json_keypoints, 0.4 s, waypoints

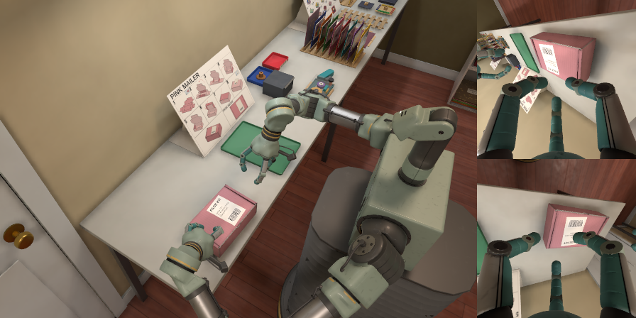R 452 2 184, 15 33 -93, 43 83 36, 60, tips 0 -38 147, 33 19 146, -33 19 147. L 482 268 174, 17 -73 -66, -24 62 -75, 34, tips 0 25 146, 21 -13 147, -22 -13 146. Base. Camera 160 695 1105, 30 -59 -75, -89 -45 0
{"right": {"points": [434.3, -37.5, 295.7, 434.6, -31.0, 169.4, 469.0, 35.3, 198.3], "thumb": [0.0, -37.6, 146.8], "index": [33.0, 19.3, 146.5], "middle": [-33.4, 18.9, 146.9]}, "left": {"points": [461.3, 355.4, 253.6, 475.2, 284.3, 154.2, 488.1, 250.9, 194.5], "thumb": [0.0, 24.9, 146.3], "index": [21.2, -12.5, 146.5], "middle": [-22.0, -12.6, 146.2]}, "base": [0.0, 0.0, 0.000]}

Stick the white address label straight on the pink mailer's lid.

{"right": {"points": [417.9, -58.3, 302.6, 423.9, -44.7, 177.0, 453.3, 21.3, 210.9], "thumb": [0.0, -37.7, 146.8], "index": [33.4, 19.5, 146.5], "middle": [-33.1, 18.6, 146.9]}, "left": {"points": [483.1, 386.0, 272.6, 497.9, 321.7, 168.8, 506.5, 284.5, 207.1], "thumb": [0.0, 25.0, 146.3], "index": [21.3, -12.9, 145.9], "middle": [-22.1, -12.7, 146.1]}}
